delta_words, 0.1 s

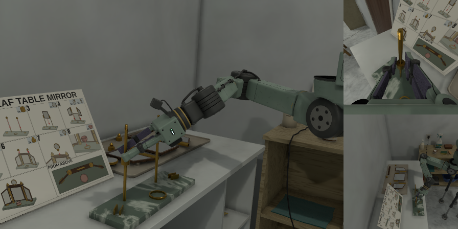R -96 281 832, -81 54 -22, -26 0 97, 20. Base. Camera 428, 1 21 98, 100 -5 0

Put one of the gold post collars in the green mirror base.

R down 51 tipaway 0 close 10
